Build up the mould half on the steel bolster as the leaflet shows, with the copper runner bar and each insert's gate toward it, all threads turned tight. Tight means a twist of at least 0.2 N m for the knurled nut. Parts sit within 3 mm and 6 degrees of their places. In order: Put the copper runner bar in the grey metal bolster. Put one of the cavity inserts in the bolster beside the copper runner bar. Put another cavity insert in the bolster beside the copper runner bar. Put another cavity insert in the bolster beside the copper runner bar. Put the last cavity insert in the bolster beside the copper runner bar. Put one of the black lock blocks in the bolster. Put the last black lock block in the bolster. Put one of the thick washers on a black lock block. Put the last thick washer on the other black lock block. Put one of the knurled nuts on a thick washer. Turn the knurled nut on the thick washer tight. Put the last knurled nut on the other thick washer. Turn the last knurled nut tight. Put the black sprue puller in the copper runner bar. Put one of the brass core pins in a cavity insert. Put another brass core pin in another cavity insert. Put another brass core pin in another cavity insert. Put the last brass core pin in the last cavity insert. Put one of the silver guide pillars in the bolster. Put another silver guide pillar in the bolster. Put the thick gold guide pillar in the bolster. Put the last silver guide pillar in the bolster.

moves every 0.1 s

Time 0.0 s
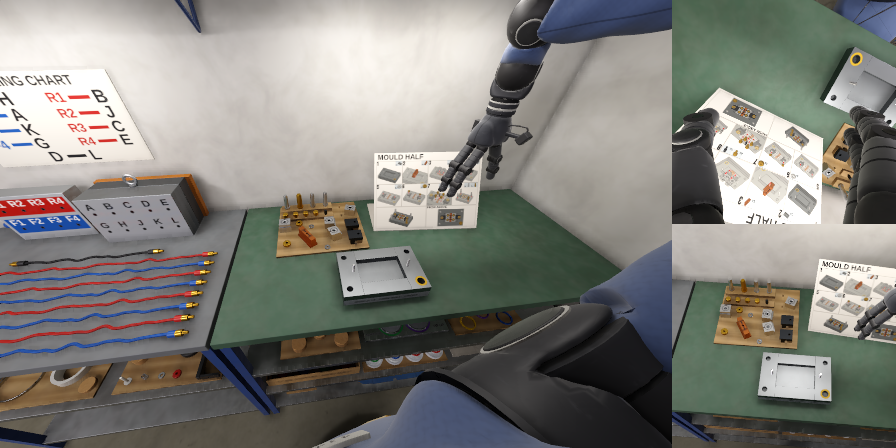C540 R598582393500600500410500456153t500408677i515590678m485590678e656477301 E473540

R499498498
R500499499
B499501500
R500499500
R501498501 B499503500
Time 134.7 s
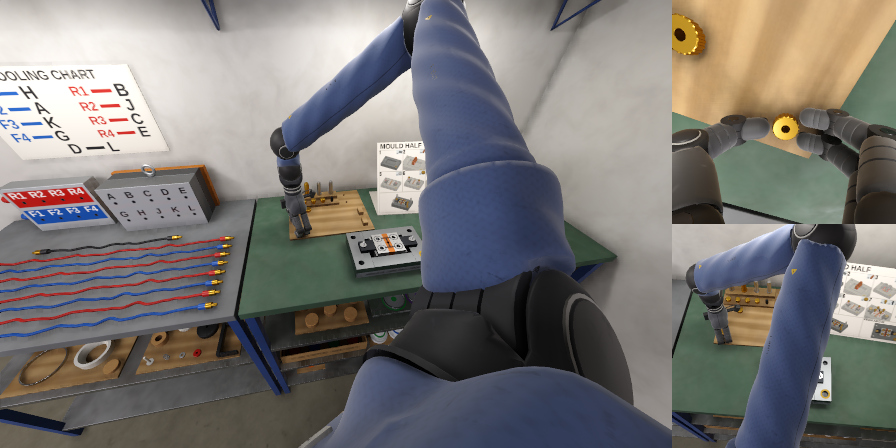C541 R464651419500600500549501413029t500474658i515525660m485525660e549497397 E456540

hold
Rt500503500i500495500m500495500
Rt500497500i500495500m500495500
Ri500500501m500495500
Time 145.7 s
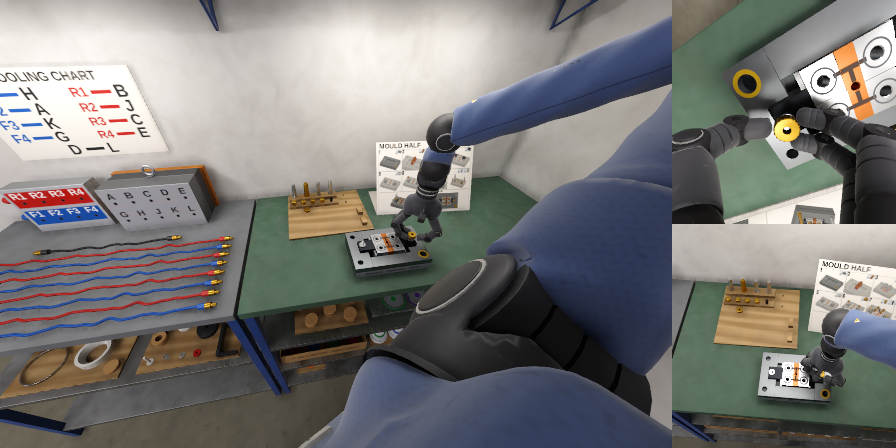C541 R568636391499600500405499531022t500476658i515522660m485518659e643490337 E456540

R499498499501451500500
R500498498501450500500
R500498498500450499500
R500499499500450499500
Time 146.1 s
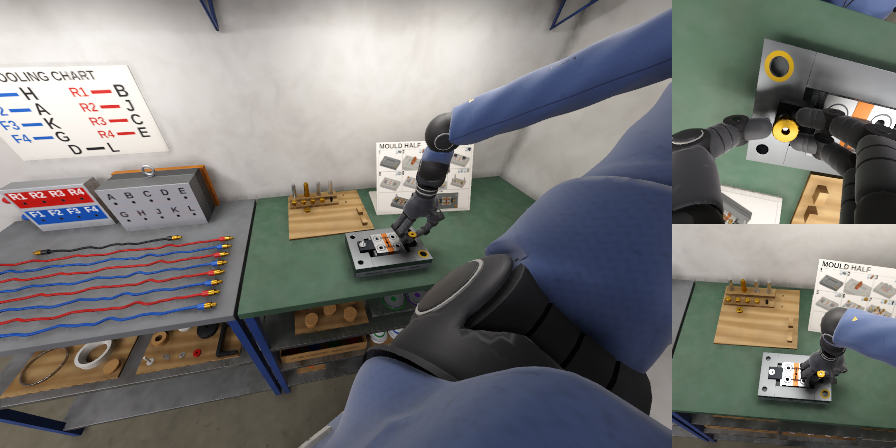C541 R567636391499600500409499459022t500476658i515522660m485518659e641488338 E456540

R500499499500450499500
R500499499500451500500
R500498498500451500500
R500498498501450500500m500499500e494493502
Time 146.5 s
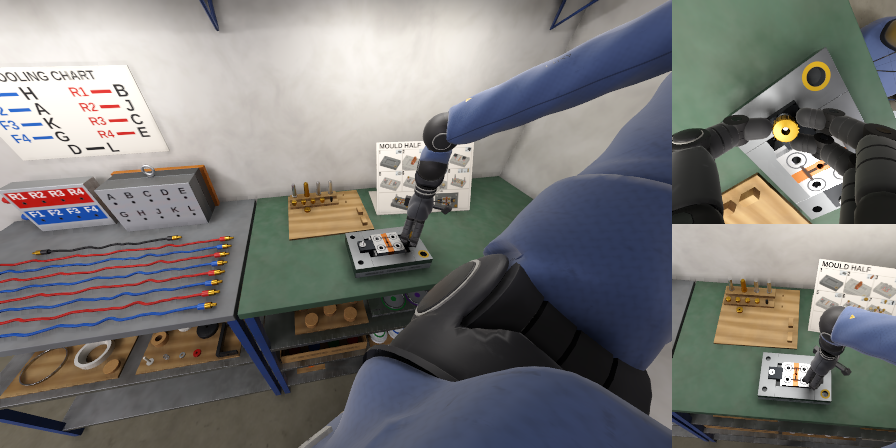C541 R567636391500600499459499409022t500476658i515522660m485517659e639486339 E456540

R500499498501450500500
R500499499500450500500
R500499499500451500500
R500498499500451500500
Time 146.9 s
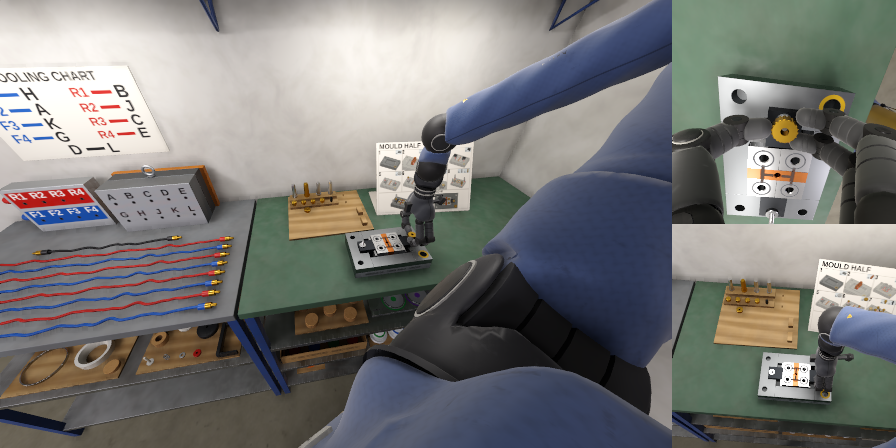C541 R567637391501600499531499405022t500476658i515522660m485517659e636483340 E456540

R500498499500450500500m500499500
R499498499500450501500
R500498498500450501500e494494500
R500498498500450500500
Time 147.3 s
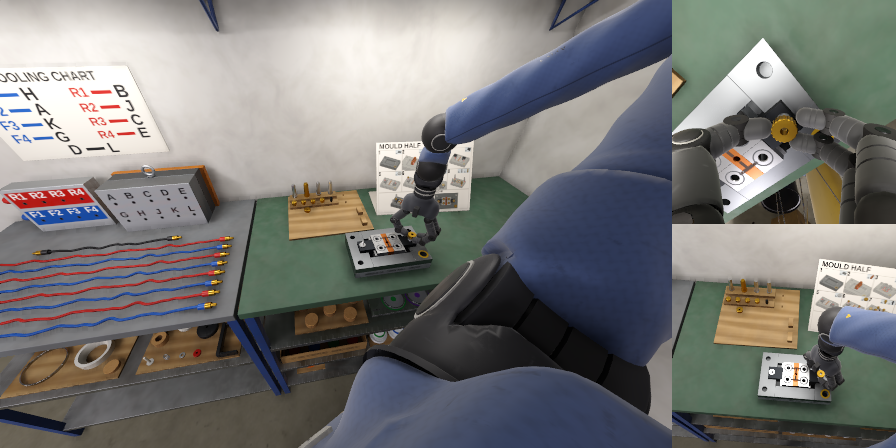C541 R567637391501600500582499443022t500476658i515522660m485517659e634480341 E456540

R499499498500451500500
R500499499500450500500
R501498499500450501500
R500498498500450501500
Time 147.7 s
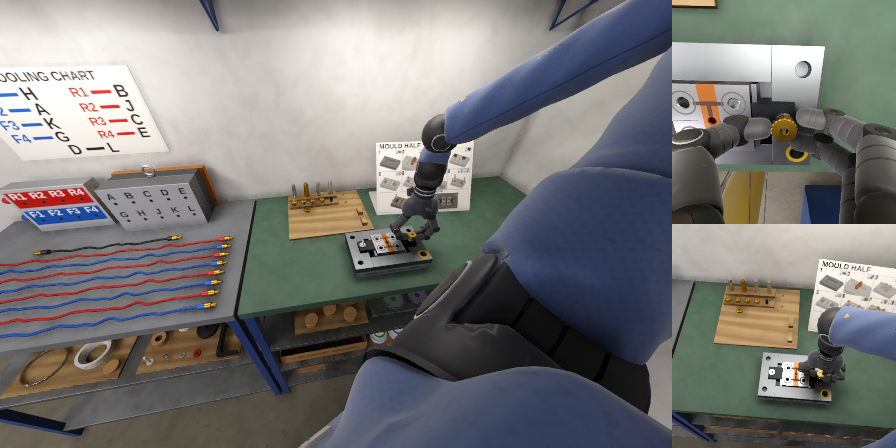C541 R567637391501600500598499521022t500476658i515522660m485517659e631478341 E456540

R500498498500451500500t500506500i500495500m500501501
R500499498500451500500e493494502
R500499499500452500500t500501500
R500499499500468500500i500500499
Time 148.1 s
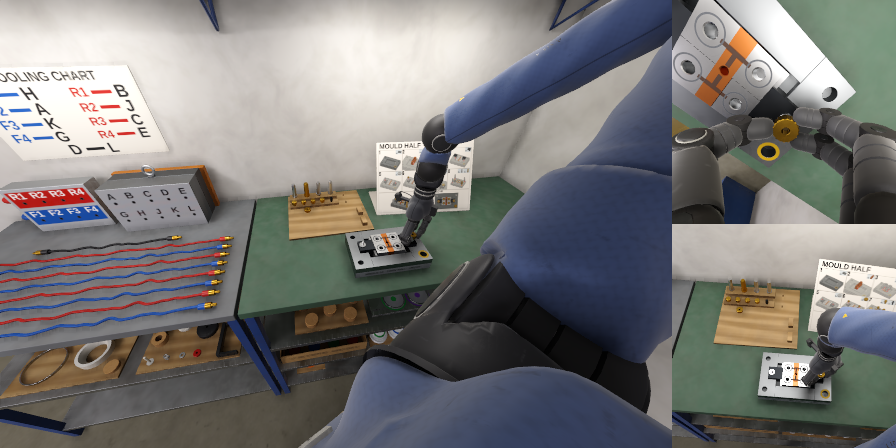C541 R567636391501600500562499579018t500478659i515519660m485518660e628474341 E456540

Rt500506497i500496498m500495498
Rt500513493i500491495m500490495
R500498498t500515493i500489495m500488494
R500498499500502500500t500514493
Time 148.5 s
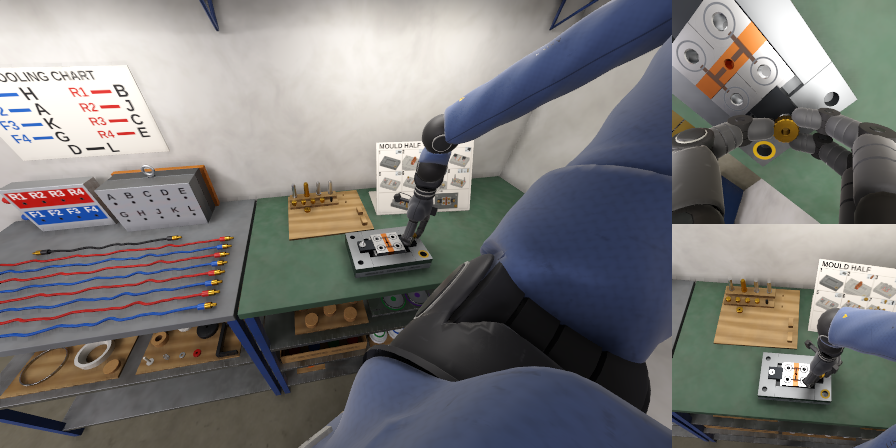C541 R567637391501600500559499581015t500480658i515517659m485516659e628474341 E456540

R500498499500518500500t500515492i500489495m500488494
R500498499500537500500t500516491i500488494m500487493
R500498499500548500500t500517491i500487494m500486493
R500498500501550500500
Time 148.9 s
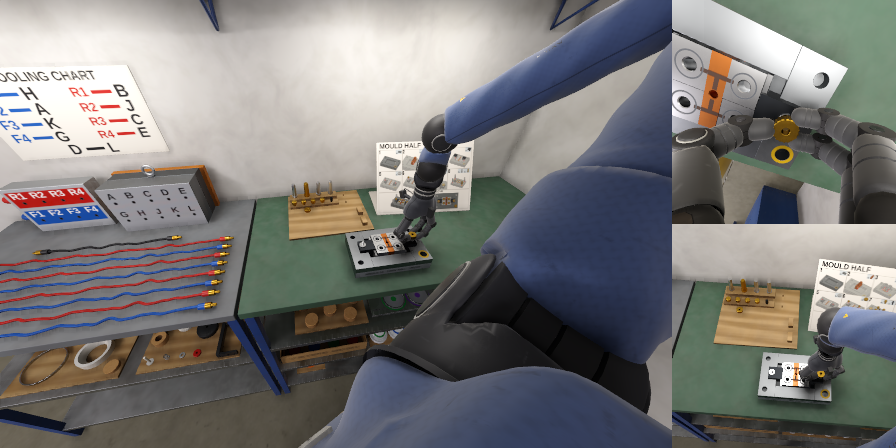C541 R567637391501600500592499540014t500480658i515517659m485516659e630476341 E456540

R500498500501550500500
R500498499500550500500
R501498499500550500500
R501498500500550500500
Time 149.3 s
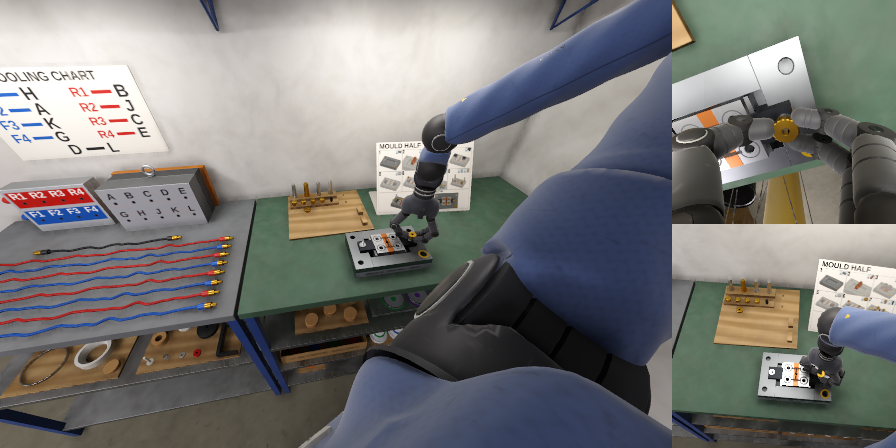C541 R567637391501600500595499468014t500480658i515517659m485516659e633479340 E456540

R501498499500550500500e504506501
R501498499500550499500
R501498499500550499500
R501498499500550500500
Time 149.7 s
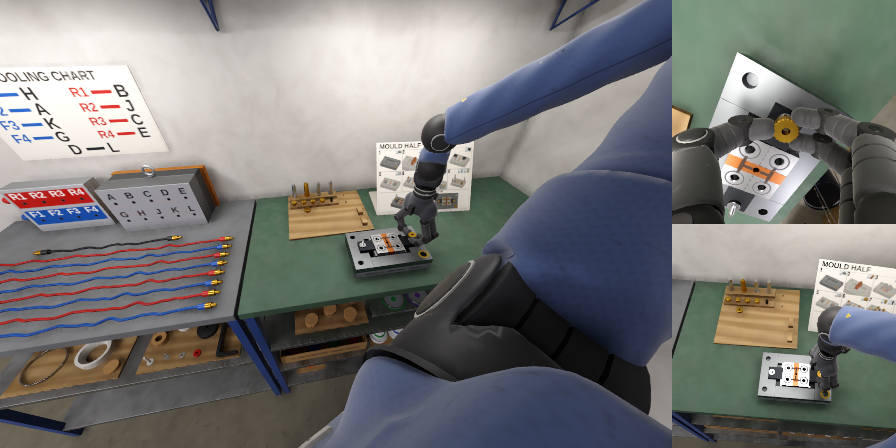C541 R567637391501600500549499413014t500480658i515517659m485516659e635482341 E456540

R501498498500550500500
R501498498500550500500
R501498498500550500500
R501498498500550500500
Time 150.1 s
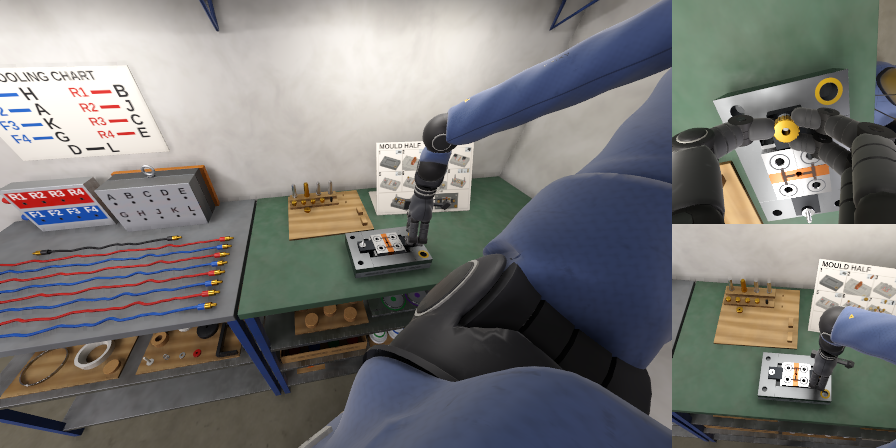C541 R567637391500600499487499401014t500480658i515517659m485516659e637485340 E456540

R501498498500549499500
R501498498500549499500
R501498498500550500500
R501498497501550500500
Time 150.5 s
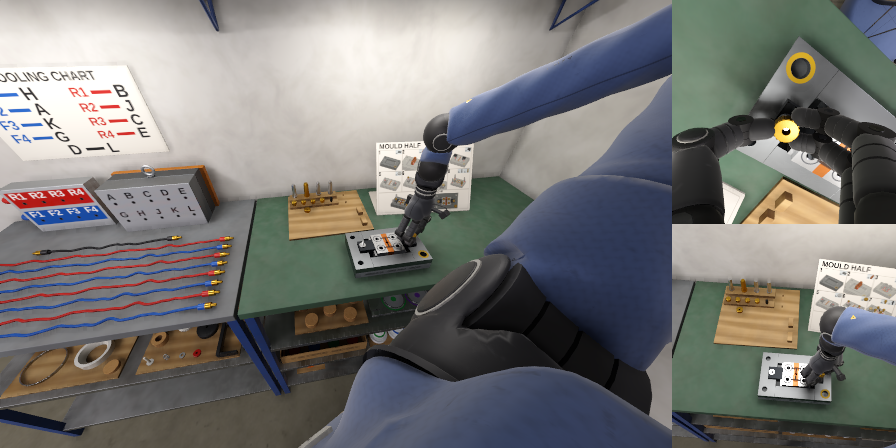C541 R567637391500600500419500442014t500480658i515517660m485516659e640488339 E456540

R500498497501550500500
R500498497500549500500
R500498497500548500500
R500498498500548500500
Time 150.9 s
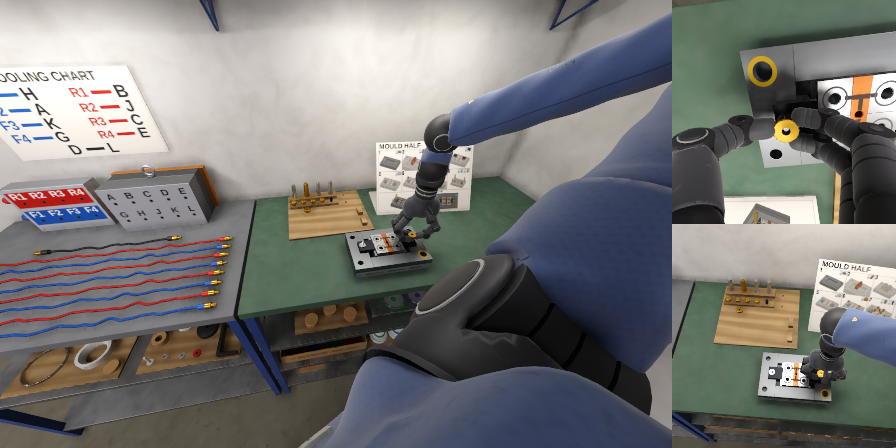C541 R568637391500600500401500510014t500480658i515517660m485516659e642490338 E456540

R499498498500548500500
R499498498500548500500
R499498498500547500500e501504501
R499498498500547500500
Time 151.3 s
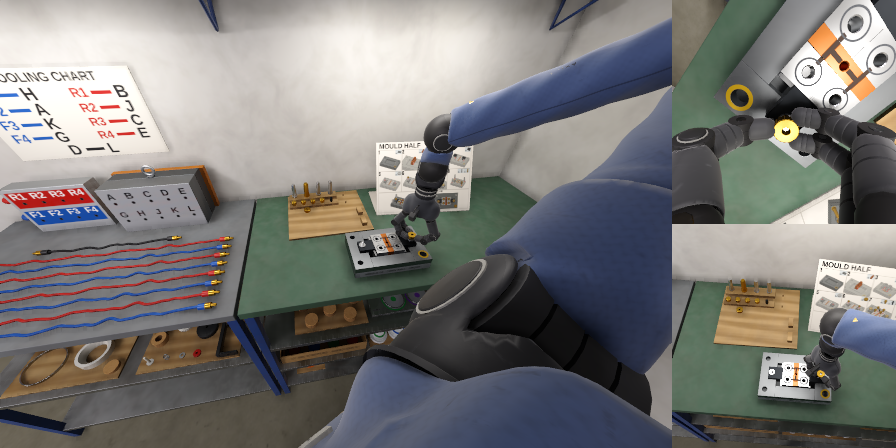C541 R567637391500600500425500566014t500480658i515517660m485516659e643492338 E456540

R499498498500548500500t500514492i500489495m500488494
R499498499500548500500t500506497i500495498m500494498
R499498499500548500500t500499500i500501500m500500501
R499498499500540499500t500498500i500502500m500502500
